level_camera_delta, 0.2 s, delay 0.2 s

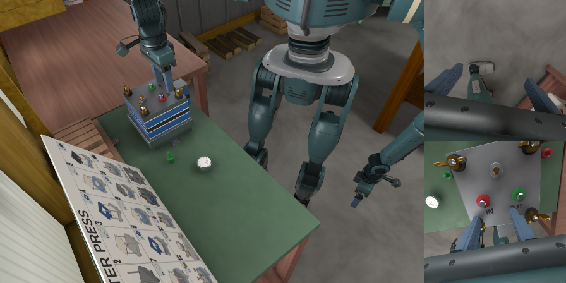R -175 495 663, 0 100 0, -61 0 79, 52. L 521 1037 582, 0 100 1, -61 1 -80, 110. Camera 1533, -5 75 65, 100 7 0

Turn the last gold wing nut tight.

R528500514501473500499 L500500500
